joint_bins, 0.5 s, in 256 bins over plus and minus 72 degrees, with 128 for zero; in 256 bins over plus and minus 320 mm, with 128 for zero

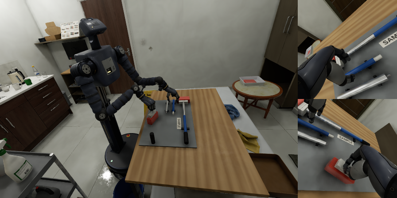R joints 13 12 -50 112 -14 -89 54, 441 -31 926, 4 0 -100, 100 -8 4, 0, tips 12 39 123, 18 47 122, 6 44 70, -10 40 61, -21 39 55. L joints 20 10 -26 93 -5 -77 38, 570 146 913, 0 0 -100, -98 -20 0, 42, tips 15 -18 124, 24 -75 125, 6 -76 125, -10 -40 67, -21 -39 60. Torso joints 838. Base. Camera 839 -858 1583, -38 77 -51, 92 36 -14

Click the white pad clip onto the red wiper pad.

128 127 128 132 127 124 127 0 127 119 132 126 137 132 128 128 130 128 128 130 128 128 130 127 129 128 130 128 127 128 113 128 128 128 128 128 128 128 128 128 128 128 128 128 128 128 128 128 128 128
